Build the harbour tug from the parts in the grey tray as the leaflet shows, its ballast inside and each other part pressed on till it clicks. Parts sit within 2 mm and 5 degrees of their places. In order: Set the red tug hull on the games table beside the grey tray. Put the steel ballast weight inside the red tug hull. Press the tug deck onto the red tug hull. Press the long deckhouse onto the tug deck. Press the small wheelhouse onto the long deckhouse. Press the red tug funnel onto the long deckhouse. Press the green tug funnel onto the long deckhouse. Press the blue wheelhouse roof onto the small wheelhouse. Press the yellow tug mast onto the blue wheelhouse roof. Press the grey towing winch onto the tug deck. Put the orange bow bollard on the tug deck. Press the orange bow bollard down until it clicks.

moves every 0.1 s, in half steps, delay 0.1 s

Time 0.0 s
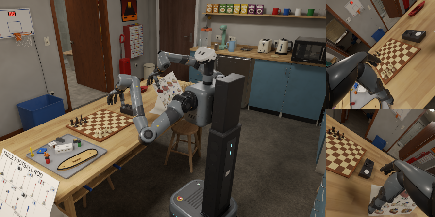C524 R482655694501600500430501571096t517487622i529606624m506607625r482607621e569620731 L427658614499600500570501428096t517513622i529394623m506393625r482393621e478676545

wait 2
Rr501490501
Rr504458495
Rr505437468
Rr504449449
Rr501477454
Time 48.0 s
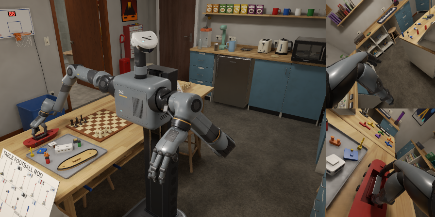C524 R289717614500600498434499425037t517508623i526578625m506545563r486543557e364607624 L503626414500600499561501579096t517513622i529394623m506393625r482393621e564645475

hold
R501502503
R501504503497500501500
R502506501
R500504500
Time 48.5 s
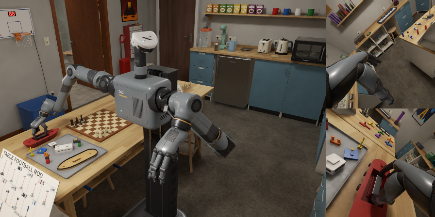C524 R289718614500600497434497425037t517508623i526578625m506545563r486543557e364608624 L503626414500600499561501579096t517513622i529394623m506393625r482393621e564645475

R500502500
R500504500
hold
hold
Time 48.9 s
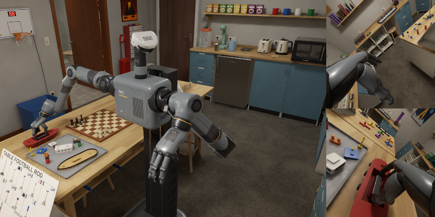C524 R289719614499600497434497425037t517508623i526578625m506545563r486543557e363609624 L503626414500600499561501579096t517513622i529394623m506393625r482393621e564645475

hold
hold
hold
R502500501
R500496500
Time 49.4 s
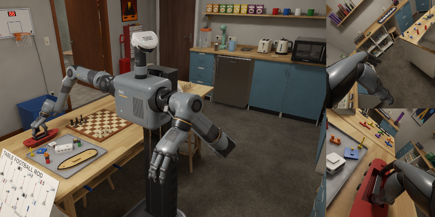C524 R289719614499600497434497425037t517508623i526578625m506545563r486543557e363609624 L503626414500600499561501579096t517513622i529394623m506393625r482393621e564645475

R500492500
R500490500
hold
hold
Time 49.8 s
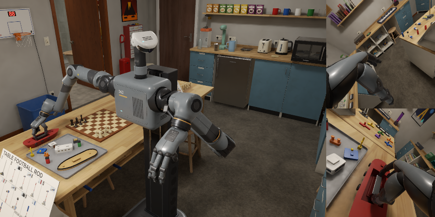C524 R289717614499600497434497425037t517508623i526578625m506545563r486543557e364607624 L503626415500600499561501579096t517513622i529394623m506393625r482393621e564645475

hold
R500498500
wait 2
R500498500500502500500
R500500500
R501502498502502501500
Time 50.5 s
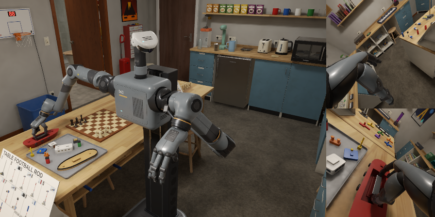C524 R289717614499600497433497426037t517508623i526578625m506545563r486543557e364607624 L503626414500600499561501579096t517513622i529394623m506393625r482393621e564645475

R501504498
R500502500
R500502500
hold
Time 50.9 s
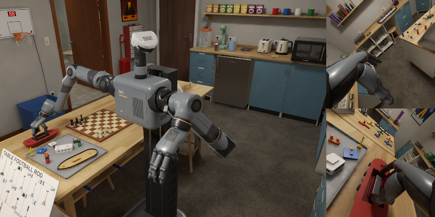C524 R289719614499600498433498426037t517508623i526578625m506545563r486543557e364608624 L503626414500600499561501579096t517513622i529394623m506393625r482393621e564645475

hold
hold
hold
hold
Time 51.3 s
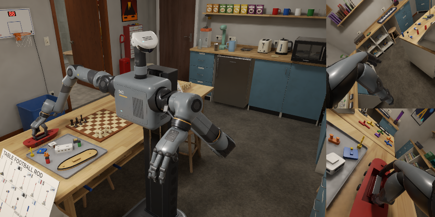C524 R289719614499600498433498426037t517508623i526578625m506545563r486543557e364608624 L503626414500600499561501579096t517513622i529394623m506393625r482393621e564645475

R502502501
R502506501t502514499i499487498
Rt501505500i500496500
R500502500t500499500i500501500
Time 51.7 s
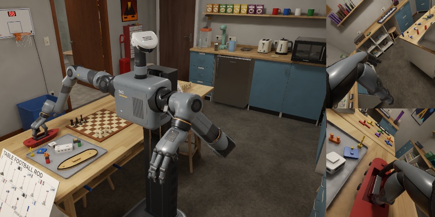C524 R289720614499600498433498426038t517508623i526579625m506545563r486543557e363609624 L503626414500600499561501579096t517513622i529394623m506393625r482393621e564645475

Rt500499500i500501500
R500498500t500498500i500501500
Rt500498500i500502500
Rt500498500
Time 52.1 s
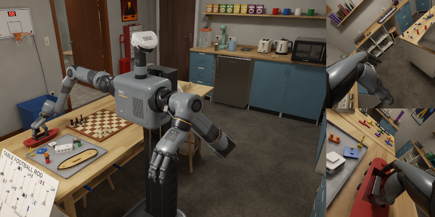C524 R289720614499600498433498426042t516505623i527582625m506545563r486543557e363609624 L503626414500600499561501579096t517513622i529394623m506393625r482393621e564645475

hold
Rt500502500i500503500m500499505r500498504
Rt500503500m500498507r500498506
Rm500499507r500498506
R500496500
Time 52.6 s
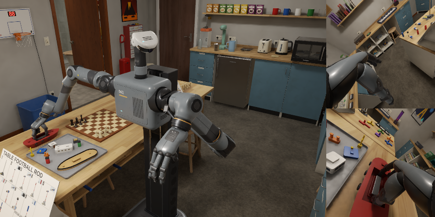C524 R289720614499600498433498426040t516507623i527583625m506543570r487541562e363609624 L503626415500600499561501579096t517513622i529394623m506393625r482393621e564645475

R500476500
R501450498t500497500i500504500m500500501r500500501
R509426493500496500500t500492500i501509500m500500502r500500502
R522412487500488500500t500487500i501514500m500500503r500500502
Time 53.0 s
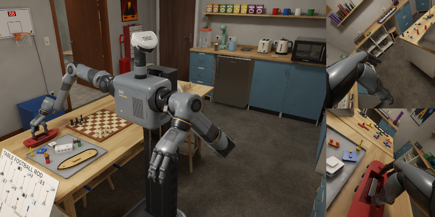C524 R289710613499600498434498425046t516504624i527588625m506543572r487540564e366600625 L503626415500600499561501579096t517513622i529394623m506393625r482393621e564645475

R542416476500478500500t500484499i501515500r500500502
R560434463500470500500t501488498i501512498m500500502
R566456457500464500500
R569476456501462498500
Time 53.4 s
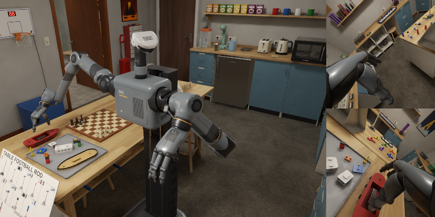C524 R301695606498600498450497413069t517488622i529605624m506543575r487540566e373585627 L503626414500600499561501579096t517513622i529394623m506393625r482393621e564645475

R573490456501462498500i500501500
R573498456501462498500
R572500453499462497500
R572502453499462497500
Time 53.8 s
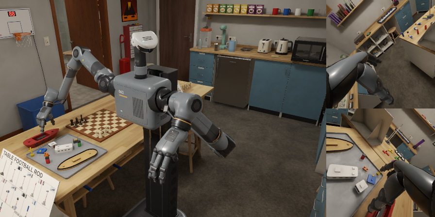C524 R316694596499600498477498403071t517487622i529606624m506543575r487540566e376580627 L503626414500600499561501579096t517513622i529394623m506393625r482393621e564645475

R573502456501462498500
R572502455501462498500
R570500454500462500500
R572500455500462500500
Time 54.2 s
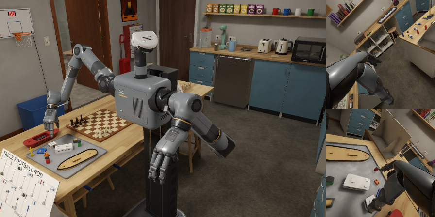C524 R332694586499600499506499400071t517487622i529606624m506543575r487540566e378576626 L503626414500600499561501579096t517513622i529394623m506393625r482393621e564645475

R572500455501462498500
R572502455501462498500
R570502454501462498500
R570500454501464498500
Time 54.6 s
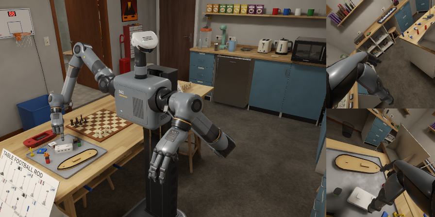C524 R348694576499600499534500406071t517487622i529606624m506543575r487540566e379575625 L503626414500600499561501579096t517513622i529394623m506393625r482393621e564645475

R572502455501464498500
R572508455500462500500
R570516454500462500500
R570524454501464498500
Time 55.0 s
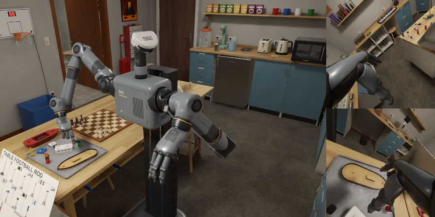C524 R363696566499600500559500419071t517487622i529606624m506543575r487540566e376576623 L503626414500600499561501579096t517513622i529394623m506393625r482393621e564645475

R562542458501468498500
R553560465501472498500
R532570480498484499500
R511568494498494499500
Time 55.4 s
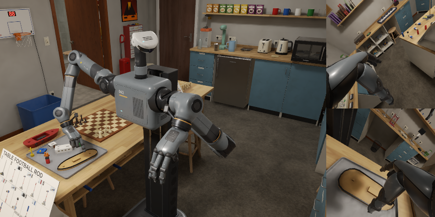C524 R374708558500600500574500433071t517487622i529606624m506543575r487540566e368592624 L503626414500600499561501579096t517513622i529394623m506393625r482393621e564645475

R503552499
R500536500
R500518500
hold
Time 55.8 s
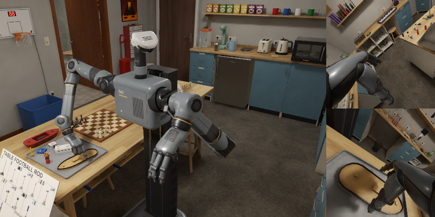C524 R375716558500600499575499433071t517487622i529606624m506543575r487540566e365601625 L503626414500600499561501579096t517513622i529394623m506393625r482393621e564645475

hold
hold
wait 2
Rm500501510
Rm500512532
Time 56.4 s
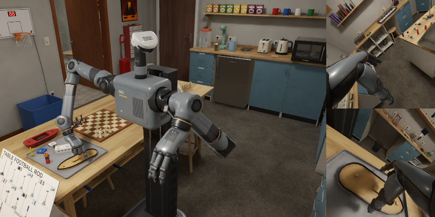C524 R375716558500600499575500433071t517487622i529606624m506543577r487540566e365601625 L503626414500600499561501579096t517513622i529394623m506393625r482393621e564645475

Rm500541546
Rm500553537
Rm500545516
Rm500527502
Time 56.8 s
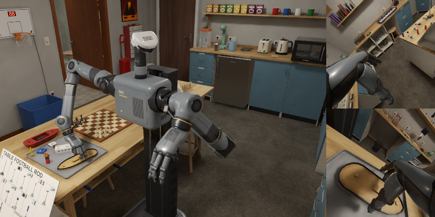C524 R375716558500600499575500433096t517487622i529606624m506593625r487540566e365601625 L503626414500600499561501579096t517513622i529394623m506393625r482393621e564645475

Rm500514499
Rm500507500
Rt500503501i500498501m500499500
R499500497t500502501i500499501m500499500
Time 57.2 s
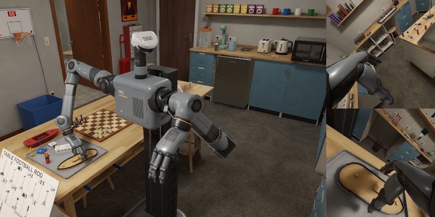C524 R375716558500600499575500433096t517488622i529605624m506606625r487540566e365601625 L503626414500600499561501579096t517513622i529394623m506393625r482393621e564645475

R495502496m500499500
R493502495
R493502495
R495502496502500501500
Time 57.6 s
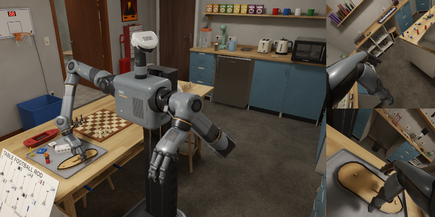C524 R373717557500600499575500433096t517489623i529604624m506605625r487540566e365602625 L503626414500600499561501579096t517513622i529394623m506393625r482393621e564645475

R495502496
R495500496
R493500495
R493502495500502500500
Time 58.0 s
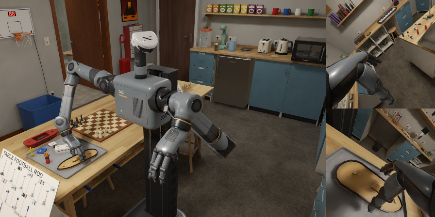C524 R372717556500600500575500433096t517489623i529604624m506605625r487540566e365603625 L503626414500600499561501579096t517513622i529394623m506393625r482393621e564645475

R495502496
R495502496
R495502496
R495504496
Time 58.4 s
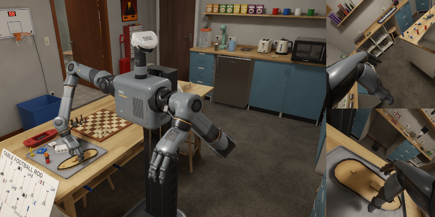C524 R371717555500600500574500433096t517489623i529604624m506605625r487540566e364604624 L503626414500600499561501579096t517513622i529394623m506393625r482393621e564645475

R496510499
R498516499
R500520500t500502501i499494501m500497500
R500520500t500504501i499492501m500495500
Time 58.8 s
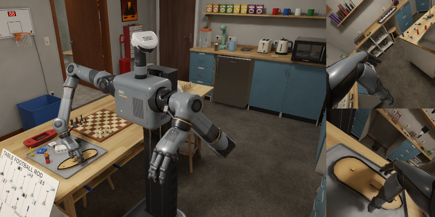C524 R370721555500600500574500433096t517489623i529603624m506604625r487540566e364608624 L503626414500600499561501579096t517513622i529394623m506393625r482393621e564645475

R500516500t500505501m500495500
R500508500t499505501i500501500m500495500e497502497
Rt499500500i500501500m500495500e497500492
Rm500495500
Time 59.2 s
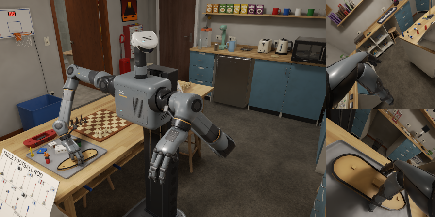C524 R370723555500600500574501433092t517491623i528600625m506599624r487540566e363609623 L503626415500600499561501579096t517513622i529394623m506393625r482393621e564645475

Rt500506502i500496501m500497500
Rt501520504i499490502m500492501r500500498
Rt501533504i499484502m500486500r500500497
Rt501535503i499484502m500484500
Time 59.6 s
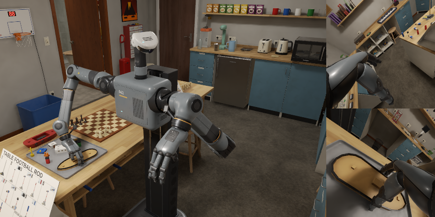C524 R370723555500600500574500433088t517493624i528597625m506597625r487540565e363609623 L503626415500600499561501579096t517513622i529394623m506393625r482393621e564645474

Ri499483501m500484499r500500497
Ri499483501r500500497
Ri499483501m500483499
Rr500500497
hold
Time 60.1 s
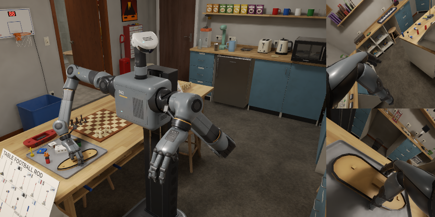C524 R370723555500600501574501433087t516493624i528597625m506597625r487540561e363609623 L503626414500600499561501579096t517513622i529394623m506393625r482393621e564645474

R500498500
R500478500r500501498
R500452500
R500426500
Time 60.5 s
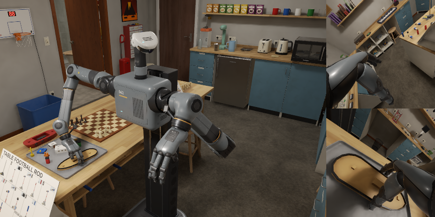C524 R370719555500600500574500433087t516494624i528597625m506597625r487541558e364604624 L503626414500600499561501579096t517513622i529394623m506393625r482393621e564645474

R499410502500496500500t503533502r500501499
R487410512501484498500
R471420525501468498500
R457442537501454498500
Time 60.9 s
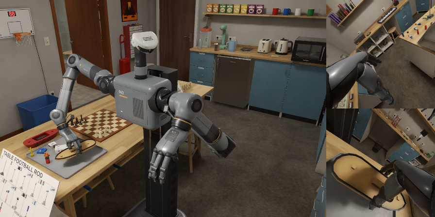C524 R369701557500600500579500439087t517494624i528597625m506597625r487542557e369588624 L503626414500600499561501579096t517513622i529394623m506393625r482393621e564645475

R452466545503446499500
R449480547503444499500
R449488547503444499500
R449494547503442499500
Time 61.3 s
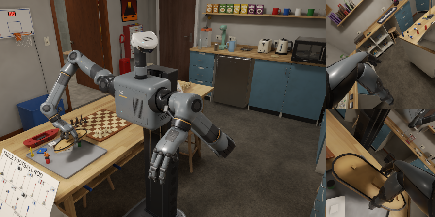C524 R358693566500600500597500475087t517494624i528597625m506597625r487542557e368589623 L503626415500600499561501579096t517513622i529394623m506393625r482393621e564645474

R451500547503442499500
R451502547503444499500
R449500547502444501500
R449502547502442501500
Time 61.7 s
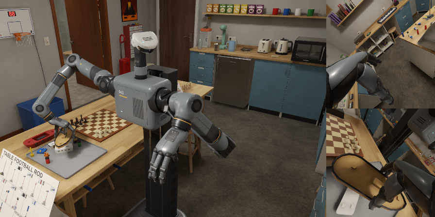C524 R348693577500600500598500518087t517494624i528597625m506597625r487542557e366594622 L503626414500600499561501579096t517513622i529394623m506393625r482393621e564645474

R449502547502442501500
R449500547503442499500
R449500547503442499500
R451502547502442501500
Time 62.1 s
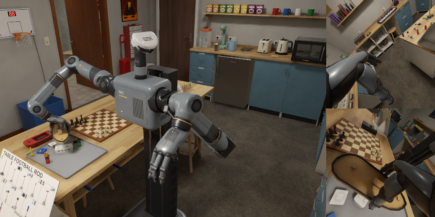C524 R337693587501600500582500558087t517494624i528597625m506597625r487542557e365596622 L503626414500600499561501579096t517513622i529394623m506393625r482393621e564645474

R451502547502442501500
R451500547502444501500
R449500547502444501500
R449500547500442500500
